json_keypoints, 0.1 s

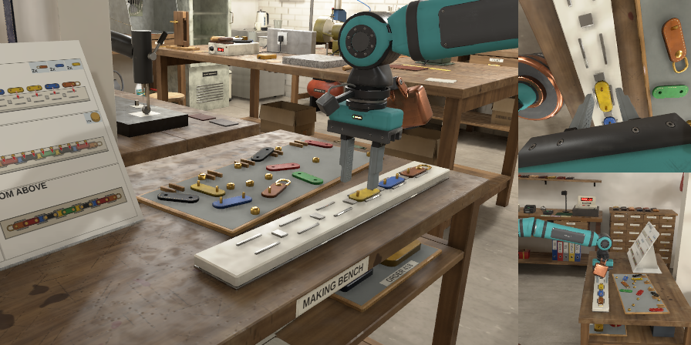R 685 -107 55, 0 0 -100, 95 -30 0, 40. Camera 512 704 333, 38 -87 -32, -91 -41 2
{"arm": {"points": [684.4, -107.2, 175.1, 655.9, -98.1, 55.1, 713.2, -116.0, 55.2]}}

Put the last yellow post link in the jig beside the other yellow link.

{"arm": {"points": [708.7, -100.3, 187.0, 679.0, -95.8, 67.0, 738.5, -104.5, 67.0]}}
